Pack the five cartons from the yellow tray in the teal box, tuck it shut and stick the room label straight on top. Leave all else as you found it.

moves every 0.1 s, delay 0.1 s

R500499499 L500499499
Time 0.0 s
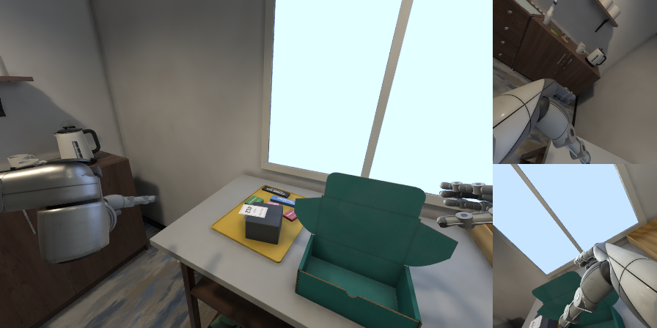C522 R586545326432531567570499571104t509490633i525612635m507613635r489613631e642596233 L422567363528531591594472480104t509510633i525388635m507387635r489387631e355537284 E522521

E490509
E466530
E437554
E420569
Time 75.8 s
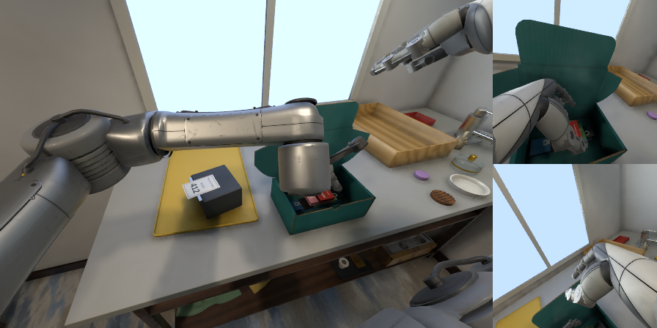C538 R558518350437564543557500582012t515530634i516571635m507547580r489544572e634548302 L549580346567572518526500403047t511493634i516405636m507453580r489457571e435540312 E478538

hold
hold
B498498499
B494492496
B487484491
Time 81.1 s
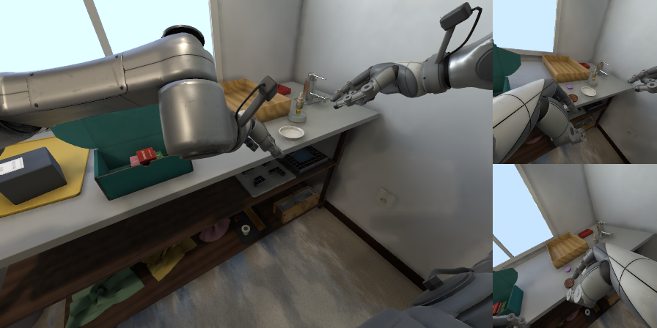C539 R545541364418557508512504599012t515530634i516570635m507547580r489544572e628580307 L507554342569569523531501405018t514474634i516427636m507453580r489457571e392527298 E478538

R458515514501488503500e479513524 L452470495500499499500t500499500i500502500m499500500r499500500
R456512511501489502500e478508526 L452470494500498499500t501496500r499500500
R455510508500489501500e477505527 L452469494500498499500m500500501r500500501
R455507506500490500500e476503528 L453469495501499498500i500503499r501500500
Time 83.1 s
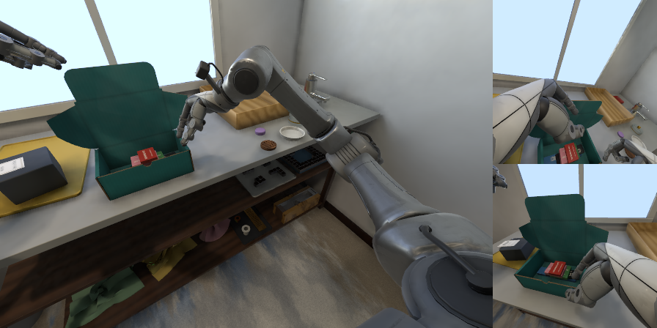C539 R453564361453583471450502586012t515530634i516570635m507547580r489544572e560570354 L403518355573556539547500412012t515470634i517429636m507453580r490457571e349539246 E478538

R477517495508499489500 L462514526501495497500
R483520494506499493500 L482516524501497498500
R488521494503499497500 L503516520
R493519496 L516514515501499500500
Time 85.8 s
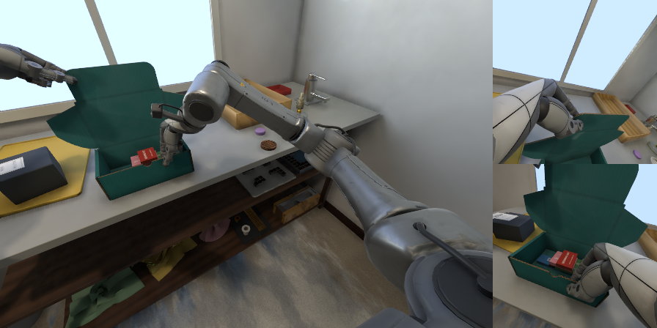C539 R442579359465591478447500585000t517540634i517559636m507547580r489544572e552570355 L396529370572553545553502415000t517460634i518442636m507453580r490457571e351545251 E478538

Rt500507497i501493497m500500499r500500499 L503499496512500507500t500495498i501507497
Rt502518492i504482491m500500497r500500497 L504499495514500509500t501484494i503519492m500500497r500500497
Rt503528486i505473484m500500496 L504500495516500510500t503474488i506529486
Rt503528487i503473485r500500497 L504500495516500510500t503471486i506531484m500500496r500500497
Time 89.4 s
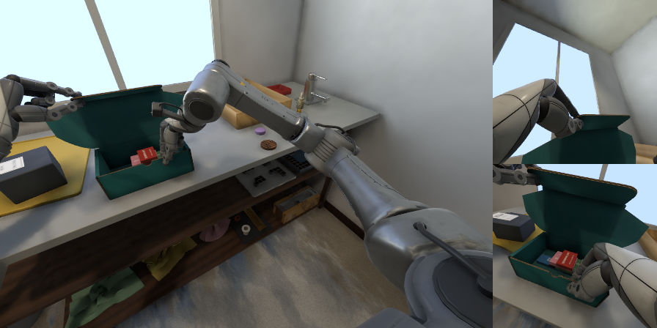C539 R442578359465591478447500585000t517541634i518557635m507548568r489546560e552570355 L403537358548527584526587457000t517460634i518443635m507451568r489453560e350580235 E478538

Li501500500
Rt500498499i500503499 Lt500503500i500498500
Rt499493500i499508500m500499503r500499503 Lt499507500i499491500m500501503r500501503
Rt498490500i498512500m500499505r500499506 Lt499509500i498486499m500501505r500501506
Rt499492501m500497506r500499506 Lt499508500i498487500m500501508r500501506
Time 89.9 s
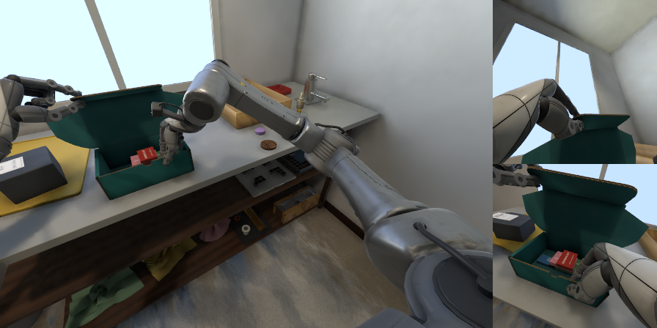C539 R442578359466591478447500585003t516536634i518563635m507548569r489546562e552570355 L403537358548527584526587457003t516465634i518438635m507452569r489454562e350580235 E478538

Rm500500507r500499506 Lt499504500i499494500m500500505r500501506
Rr500499505 Lt500501500m500499504r500502505
R501498499m499501505r500499504 L499499498m500500502
R501491499m499500502r500499503 L490498493t500499500m500500502r500501502
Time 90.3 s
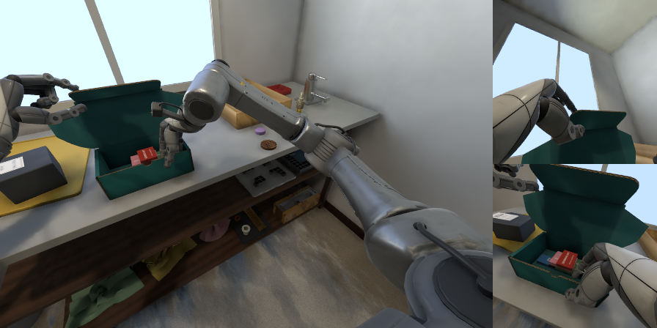C539 R442578359466591478447500585012t515530634i517571635m507547577r489544569e552570355 L403537358548527584526587457013t515470634i516429635m507452576r489456570e350579235 E478538

R501482500m500500502 L481498487m499500502
R502474502500501501500m500500502e495490502 L475499484497499497500m499500502
R503470506500502502500 L475500486493497494500m500500502
R507471514498503504500 L482501492489496492500m500500502
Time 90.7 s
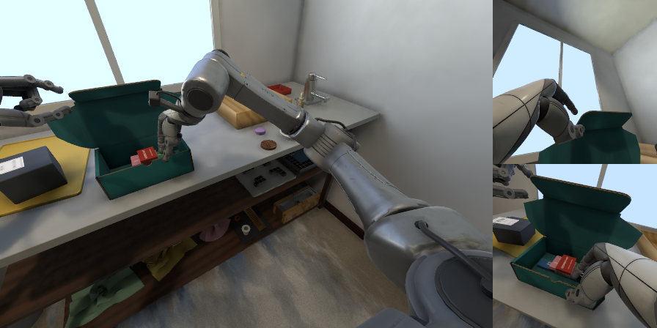C538 R443570360464591478448500585012t515530634i517571635m507547579r489543571e550565356 L394537353548528583529584455012t515469634i516429635m506453578r489457571e346571224 E478538

R510472521497504507500 L489503498487495490500m500500502
R512474526497504508500 L492503500486494490500
R512475527497505508500 L492504500486494490500
R512476526497506509500 L491503499486494489500
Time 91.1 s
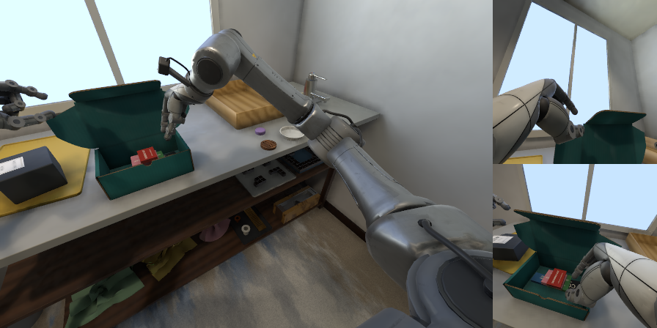C539 R446559369455586477453499588012t515530634i517571635m507547580r489543571e554562356 L388539352546537581545569443012t515469634i516429635m507453580r489457571e346571224 E478538

R512477527497506509500 L491503499486494489500
R513480530496506510500e506505499 L492503500485494490500
R514484531496506510500e506510498 L492504500485495490500
R514489532496506511500 L491504500486495490500
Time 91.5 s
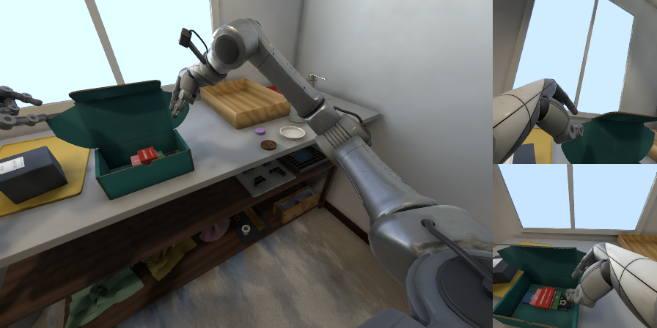C538 R450549381442578476461498592012t515530634i517571635m507547580r489543571e558563356 L384541352547546576559547435012t515469634i516429635m507453580r489457571e345567226 E478538

R514493533496507511500 L491503500486494490500
R515497534496507511500 L491503500486494490500
R514499533496507510500 L491503500486494490500
R506504526496506509500 L491504501486495490500
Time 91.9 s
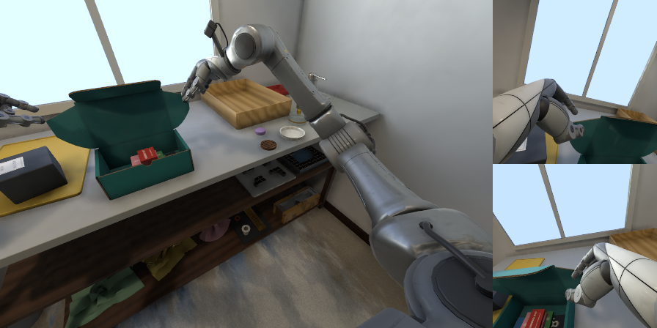C539 R455546396429566478470499595012t515530634i517571635m507547580r489543571e562568355 L380544352549553569571523433012t515469634i516429635m507453580r489457571e345562228 E478538

R497508518497505508500 L493506502486495490500
R490511508 L500510508490496492500
R488510500 L508514514494497496500
R488509497 L512515515497499499500
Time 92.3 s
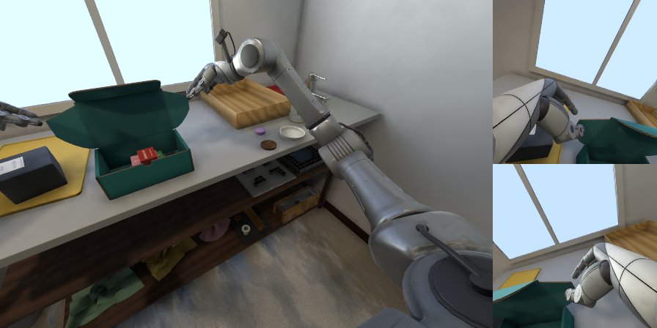C539 R453550403422559479475500597012t515530634i517571635m507547580r489543571e560572354 L378548355552558563576502436012t515469634i516429635m507453580r489457571e346561235 E478538

R490507496500501501500 L512512512e506511519
R494504497 L508506507500500500500e504509512
hold
hold
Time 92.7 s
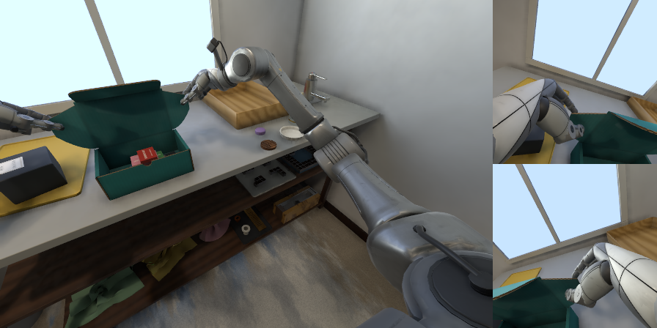C539 R449553402421559480476500597012t515530634i517571635m507547580r489543571e558574353 L382552359552559562577500436012t515469634i516429635m507453580r489457571e347563239 E478538

hold
Rt501502500 L500499500t500499500
Rt501505500i500497501 Lt501496500i500503500
R500499500t501505500
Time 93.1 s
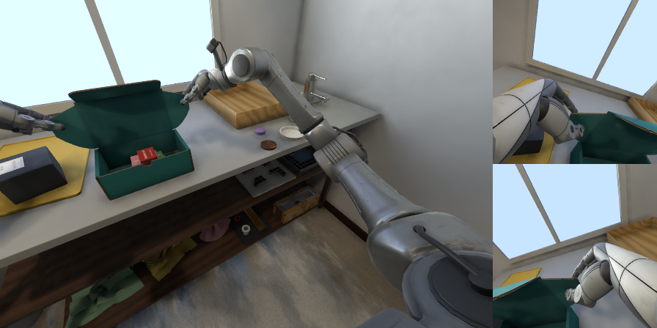C539 R449553402421559480476500597011t515531634i517571635m507547580r489543571e558574354 L382552359552559562577500436012t515469634i516429635m507453580r489457571e347563239 E478538

Rt501505500i500496500 Lt501496500i500503500
Rt501504500i501494500 L500499500t500497500i500503500
Rt501504500i501494500 Lt500497500i500503500
R500499500t501504500i501494500 L500499500t500497500i500504500
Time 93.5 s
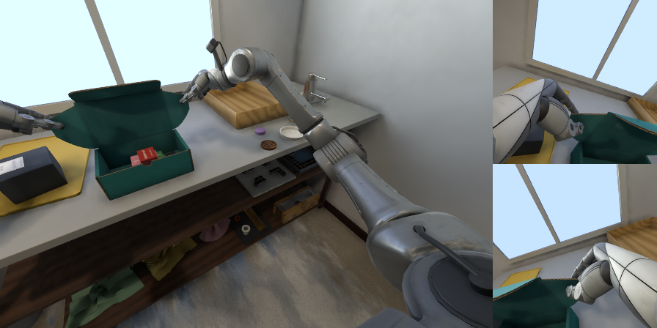C539 R449552402421559480476500597002t516537634i517565636m507547580r489543571e558574354 L382552359552559562577500436005t516464634i517433635m507453580r489457571e347563239 E478538

R500499499500501500500t500504500i500494500 Lt500497500i500504500
R502498496500505500500t500504500i500494500 L503499497500496500500t500497500i500504500
R503498493500510500500t501504500i501494499 L506499494500491500500t500497500i500504500
R504499489500514500500t501504500i501498499e505501499 L509498491500486500500t500497500i500504500
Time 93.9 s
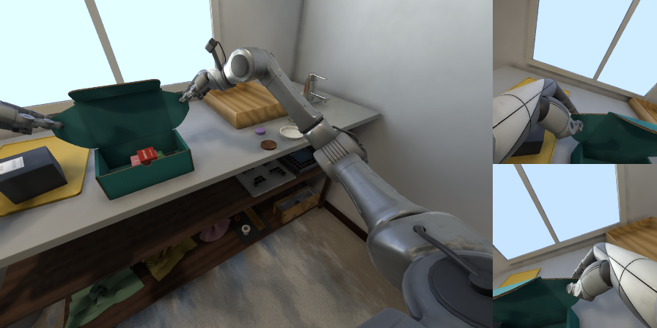C539 R449552402421559484481500598000t517541635i517559636m507547580r489543571e559573354 L382553359550559564579500439000t517461634i517437635m507453580r489457571e347562239 E478538

R504500486500517500500t500507498i501491497e503499500 L510498490500482500500t501497500i501505500
R504499486500519499500t502518493i503480492m500500497r500500497e500497501 L511499491500480501500t501497500i501500500
R503499486500519499500t503527487i506469485 L512499492500481501500t501496500i500499500
R501499486500518500500t503530485i506468484m500500496r500500497 L514499493499481500500t501491497i502512496m500500499r500500499
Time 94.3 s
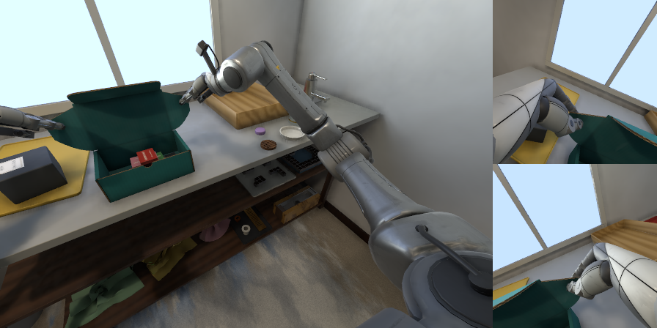C539 R451552397419559505506500600000t517543634i518557636m507547579r489543570e560572354 L385552356531558575592500461000t517457634i518439636m507453580r489457571e348559244 E478538

R499499486500519500500t504530486m500500497r500500497 L514500494499481500500t502482492i504525490m500500496r500500497
R498499486500519499500t503529486m500500497r500500497 L515499495499481500500t502474487i506534483
R496499485500519499500t503529486m500500497r500500497e479485505 L516499496500480500500t503474487i506531484m500500497r500500497e515481535
R495499485500518499500t504529486m500500497r500501497e479478505 L517499498500481500500t503474487m500500497r500500497e516473536
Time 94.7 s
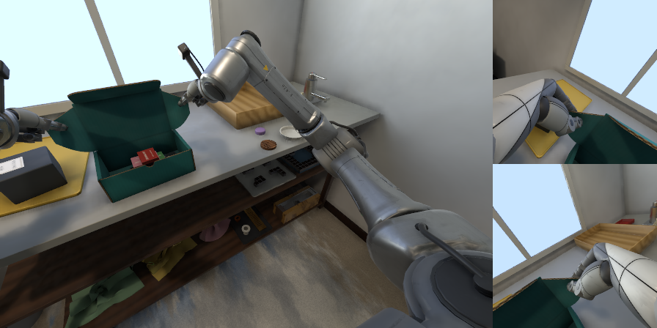C539 R451552393423558527533500594000t517544634i518556636m507547575r489543566e554568355 L389552354510558581599499488000t518455633i518441635m507453577r489457568e353554257 E478538

R494498484500516499500t503529486m500500497r500501497e478474505 L517498499499483501500t503474487m500500497r500500497e517474535
R491498482500511499500t503529486m500500497r500501497e480475504 L520499501499488500500t502475488m500500497r500500497e518477531
R487499481500506499500t503529486m500500497r500501497e482477502 L523499504499493500500t502475488m500500497r500499497e517478525
R483499482t503529486m500501497e484478501 L523499507t502475488m500500497r500499497e516480521
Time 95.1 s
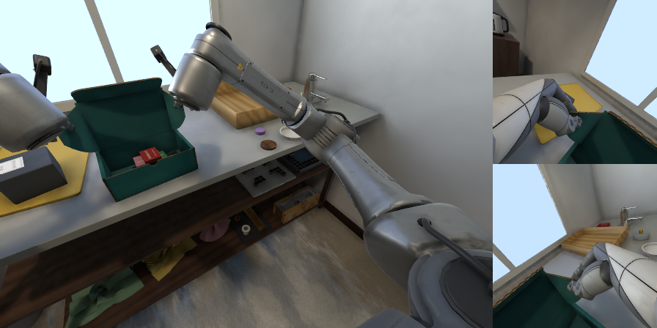C539 R448552387431558542552500585000t517544634i518557636m507547571r489545562e546557357 L396552354492558581600500510000t518454633i518442635m507452573r490456564e360543269 E478538

R482499485t503529486r500501499e485481501 L521499509t502475488m500500497e513485517
R488500491t503530486m500501498r500502499e491489500 L514499507t502474488m500500497r500499498e509491511
Rt504530486m500501499 Lt502474487m500500497
Rt504529486i507467483 Lt502474487m500499498r499499499
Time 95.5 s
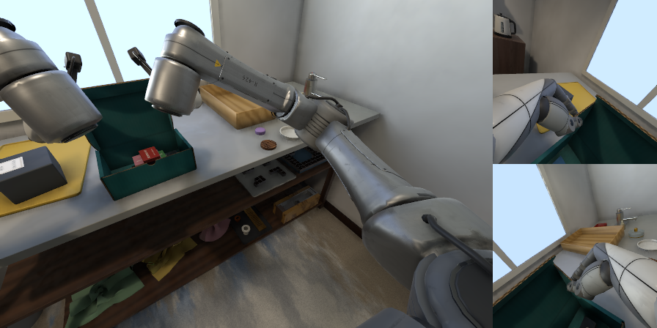C539 R443552384432558544554499584000t517543634i517558636m507548568r489546560e542552357 L401552356489559580599500513000t518455633i517441635m507452570r489455561e363538273 E478538

Rt504529486 Lt502474487r499498499
R497501495t504529486 L505501501t502475488
R500505490499495500500t504529486e508499500 L510504495500501500500t502475488e502488500
R504510485499493500500t504529486e516495501 L515508488500499500500t502475488e506473501
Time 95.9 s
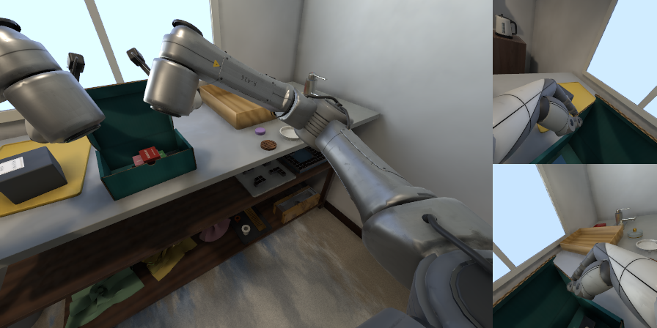C539 R444553383432559544554499584000t517543634i517559636m507549568r489547560e542552357 L402553356489559580599500513000t518455633i517440635m507451568r489453560e363538273 E478538

R507514483499492500500t503529486e520494500 L518512485501498500500t502474488e510467503
R507517484499492500500t503529486e520496500 L517517486503496499500t502474488e514467506
R507520486498492500500t503529486e520503499 L515521487504495500500t502474487e519467510
R507522489498491499500t504529486 L513524488504493500500t502473487e524468514
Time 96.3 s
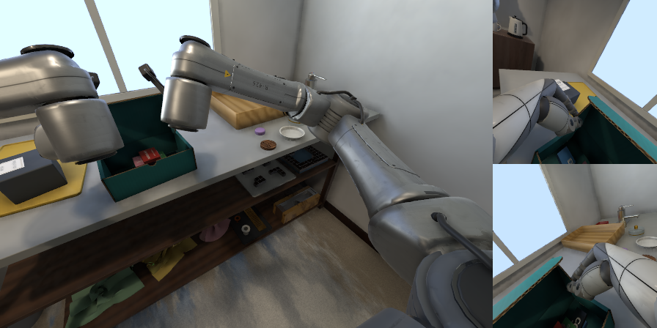C538 R448559377429558540548499588000t517543634i517559636m507549568r489547560e551549358 L407558349481553583598501522000t518456634i518441635m507451568r488453560e369521276 E478538

R507522492498491499500t504530486 L512526490505492500500t502473487e531470519
R507522494498491499500t504530486 L509527492506491501500t502473487e536475522
R507520495498491499500t504530486 L507525493505491501500t502473487e535482522
R506518496499492500500t504530486 L504521495504493501500t503473487e530490519
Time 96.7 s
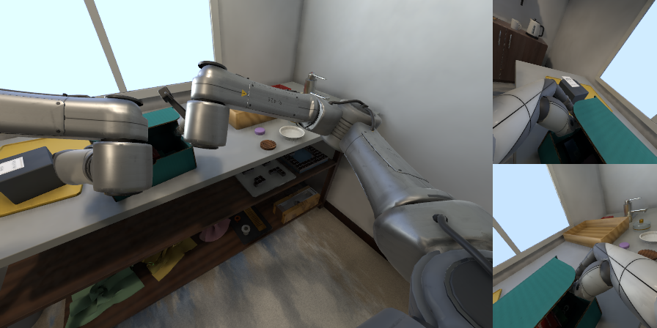C539 R451568375425558532539499592000t517542634i517558636m507549568r489547560e560554356 L410567345468543584594500535000t517456634i518442635m507451568r488453560e383510284 E478538

R503510497499494500500t504530486 L502514497501496500500t503472487e518496512
Rt504530486 Lt503472486
Rt504530486 L500504500498500499500t503472486
Rt504530486 Lt503472486
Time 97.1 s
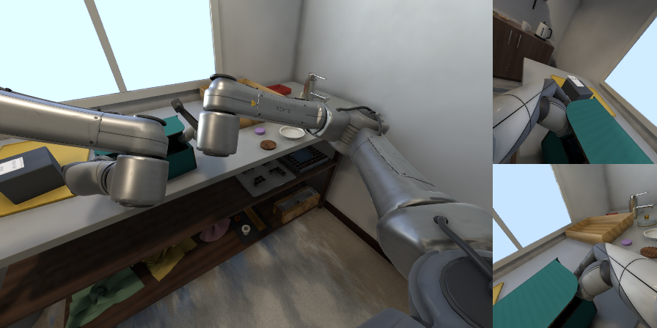C539 R452571374424558530536499593000t517542634i517559636m507549568r489547560e563556356 L411570344465541584592500539000t518456634i518443635m507451568r488453560e388508287 E478538

Rt504530486 Lt503472487
Rt503523490i505474488 Lt502476489i505525488m500500499
Rt501508497i502491497 Lt501481492i503520491
Rt500499500i500501500 Lt501485494i503516493
Lt500488496i501514495
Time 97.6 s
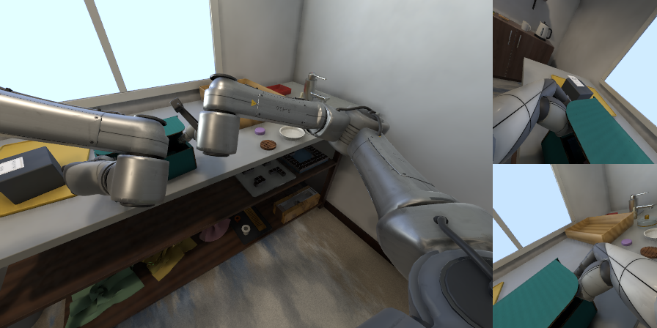C539 R452571374424558529536499593000t517541634i518560637m507549568r489547560e563556356 L411570344465541584592500539000t517456634i521442635m507451567r488453560e388508287 E478538

Lt500490496i499512495
Rt500499500i500499500 Lt501491497i501510496
Rt500497500i500501499 Lt500492497i501509497
Rt499493499i500505498m500499503r500498503 Lt500492498i501508498
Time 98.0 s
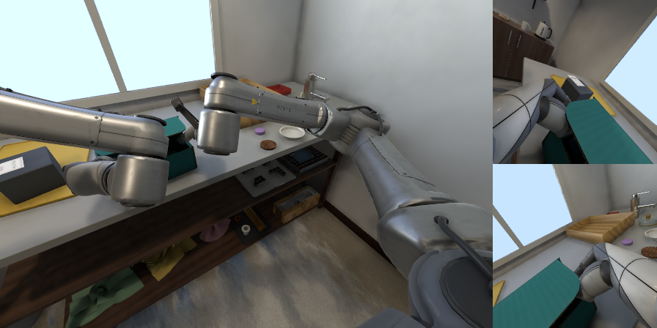C539 R452571374424558528535500594000t517539634i517563637m507549568r489547560e564556356 L411571344465541584592500538000t517457634i518442635m507451567r488453560e388509287 E478538

Rt499491499i499512498m500498505r500497507 Lt500493498i501507498
Rt499492500i499511497m500499508r500497507 Lt500493498
Rt499496501m500500505r500498507 Lt500493498m500500501
Ri499500500m500500503 Lt500493498r500501500
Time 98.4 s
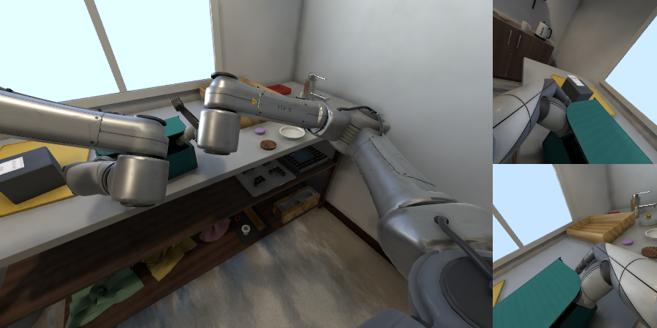C539 R452571374424559528534500594014t515530634i516574634m507547575r489543568e564556356 L411571344465542584592500538000t517458634i518442635m507451567r488453560e388509287 E478538

Ri500497501m500500502r500500503 Lt500494498i501506498r500501501
Ri500496502m500500502
Rm500500502r500500501 Lt501493498m500500501
Rt500500499m500500502r500500501 Lt501493498
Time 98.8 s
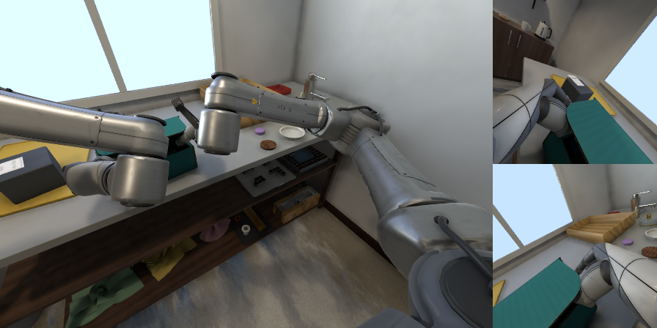C539 R452571374424558528534500594013t515530635i516571636m507547577r489543571e564556356 L411571344465542584592500538000t517458634i518442636m507451568r489454561e388509287 E478538

R501499499m500500502 Lt501493498
R505497496500497498500t500500499m500500502 Lt501494498
R511495492499494497500m500500502
R515493492499492496500
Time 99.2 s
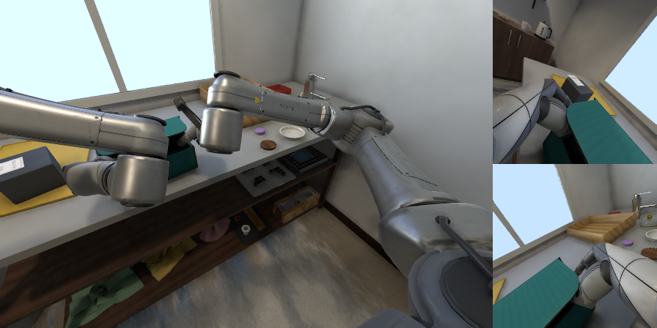C539 R455570372424560524530500595012t515530634i516571636m507547579r489543571e567555355 L411571344465542584592500538000t517458634i518442636m507451569r489454561e388509287 E478538

R517493495499490496500t500500501
R519493504499487496500
R520493513499485496500
R520492517499484496500
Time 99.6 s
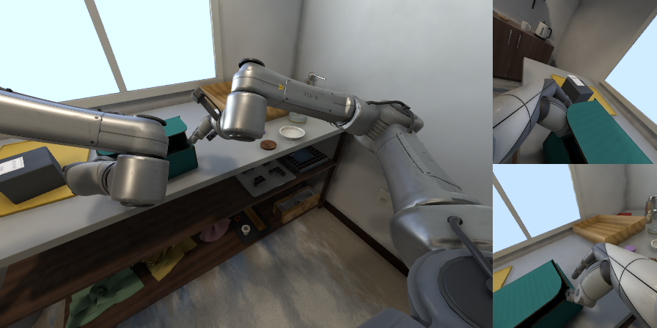C539 R462568373425565510513500599012t515530635i516571636m507547580r489543571e581551351 L411571344465542584592500538000t517458634i518442636m507451569r489454561e388509287 E478538

R519492517500485497500
R515493514500487498500
R511495510500491499500
R505496505500495500500
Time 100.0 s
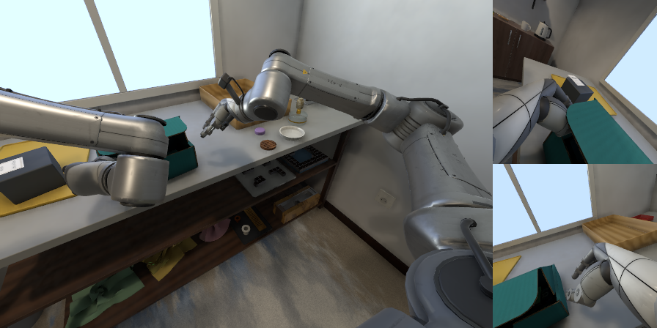C539 R468566378427568497496500600012t515530635i516571636m507547580r489543571e590549347 L411571344465542584592500538000t517458634i518442636m507451569r489454561e387509287 E478538

hold
hold
hold
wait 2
R498500498
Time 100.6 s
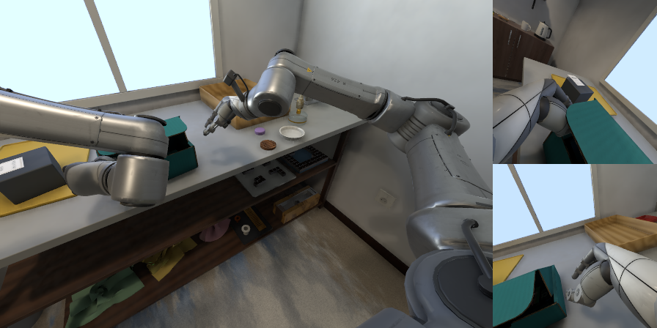C539 R469565379427568495493500600012t515530635i516571636m507547580r489543571e593549346 L411571344465542584592500538000t517458634i518442635m507451569r489454561e388509287 E478538

hold
hold
hold
R499496499500498500500t500499500i500502500
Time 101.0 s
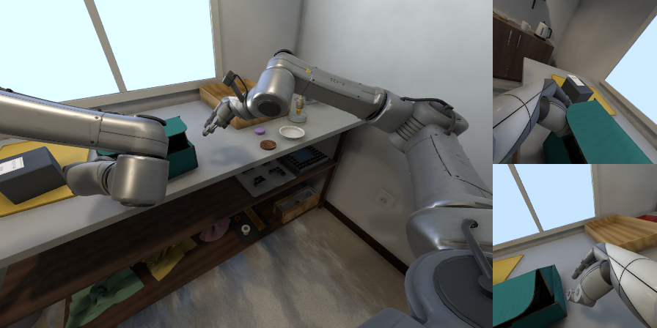C539 R469565379427568495493500600012t515530635i516571636m507547580r489543571e592549346 L411571344465542584592500538000t517458634i518442635m507451569r489454561e388509287 E478538

R499494500499496500500t499495500i500505500
R498492501498494499500t499492500i500508500
R498490502498493500500t498490499i500510499
R497488502498491500500t498489499i500511499
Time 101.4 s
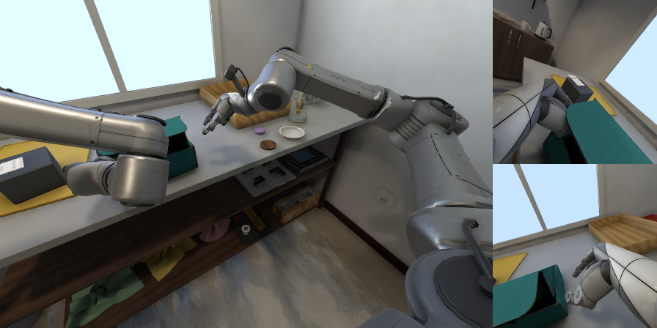C539 R468563379428568489486502599021t514525635i516577636m507547580r489543571e592548346 L411571344465542584592500538000t517458634i518442635m507451569r489454561e388509287 E478538

R498487502497490500500t498489500i500511500
R497486502497490500500t498489500i500512500
R497486502497490500500t498489500i500511500
R497487502497490500500t499490500i500510500
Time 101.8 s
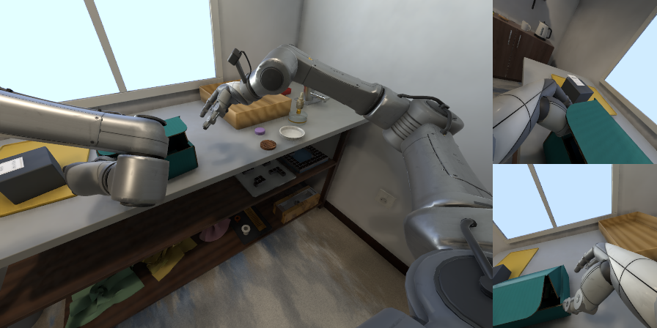C539 R468558380431568476472506596041t512511634i516591635m507547580r489543571e590549347 L411571344465542584592500538000t517458634i518442635m507451569r489454561e388509287 E478538

R497487502497490501500
R497487502497490501500
R497487502497491500500
R496487502497491500500
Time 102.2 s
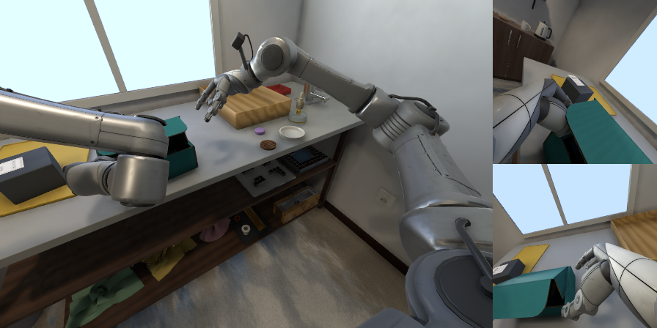C539 R467552381436566461457511590054t511503634i516599635m507547580r489543571e585550349 L411571344465542584592500538000t517458634i518442635m507451569r489454561e388509287 E478538

R496487502498490500500
R494489500498490500500
R492490498497491500500
R486494493498492500500 Lt502493498i501505498
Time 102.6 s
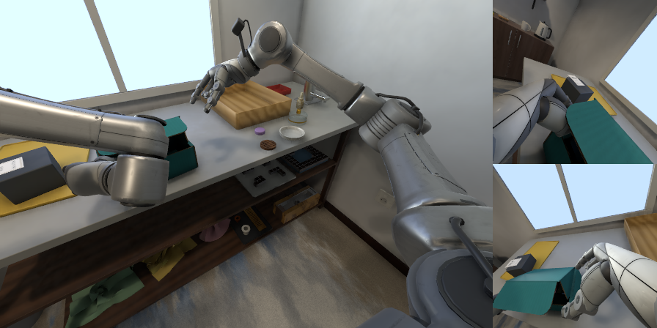C539 R465547381442564449445515582054t511503634i516599635m507547580r489543571e578551352 L411571344465542584592500538000t517458634i518442635m507451569r489454561e388509287 E478538

R481499489499494500500
R480503487
R482505486
R483506486500500500500
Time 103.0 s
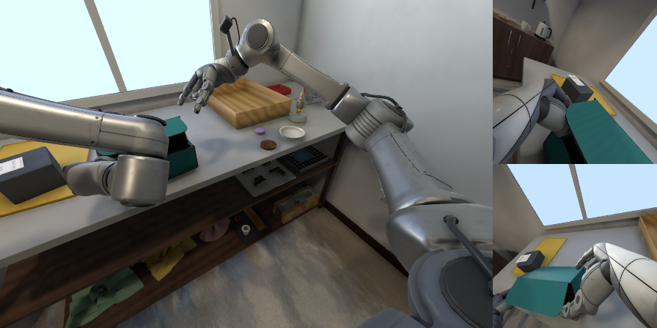C539 R457548376445564446440516579054t511503634i516599635m507547580r489543571e572552354 L411571344465542584592500538000t517457634i518442635m507451569r489454561e388509287 E478538

R484507488 L499500499
R486509491
R489510493
R492511496
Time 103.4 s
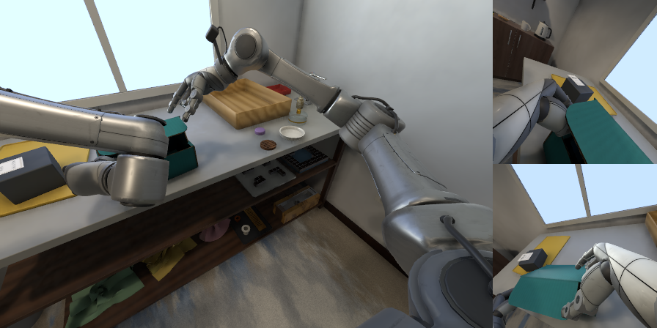C539 R451552372445564445440516578054t511503634i516599635m507547580r489543571e569553355 L411571344465542584592500538000t517458634i518442635m507451569r489454561e388509287 E478538

R495510498
R496509499
R496507499
R497505499 Lt502494498i500504499m500501501r500500501
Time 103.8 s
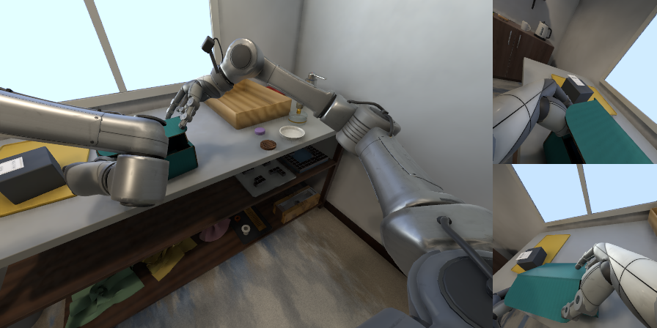C539 R449556372445563445440516578055t511502634i516599635m507547580r489543571e568556355 L411571344465542584592500538000t517458634i518442635m507451569r489454561e388509287 E478538

Rt500502500 Lt503493498
Lt503493498i500505499
Lt503493497
Rt501503500 Lt502495498i501504498
Rt501504500 Lt500498499i500501499
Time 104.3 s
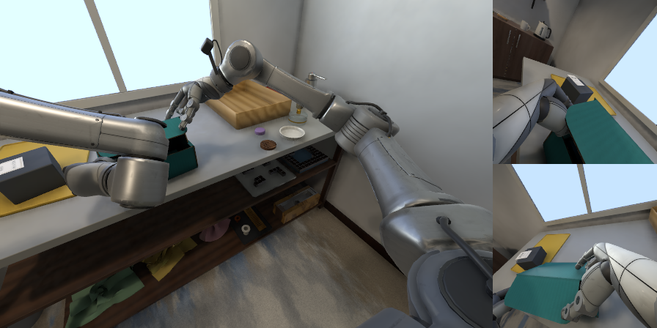C539 R449556372446563445440516578056t510501634i516599635m507547580r489543571e568556355 L411571344465541584593500538000t517458634i518442636m507452570r489454562e388509287 E478538

Lt500500501i500499500
Rt501505500 Lt500501500
Li500499500
Lt500501500i500499500
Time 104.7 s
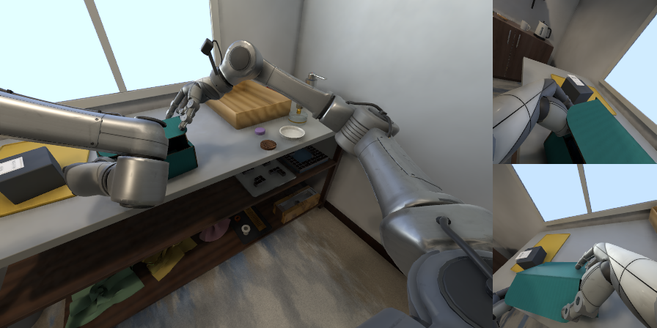C539 R449557372446563445440516578053t511503633i516599635m507547580r489543571e568556355 L411571344465542584593500538000t517459634i518440636m507452570r489454562e388509287 E478538

Lt500503500i500496500
Lt499507500i499492500m500500502r500501503
Rt500502501 Lt498512500i499490500m500501506r500501505
Lt498512499m500500505r500501506
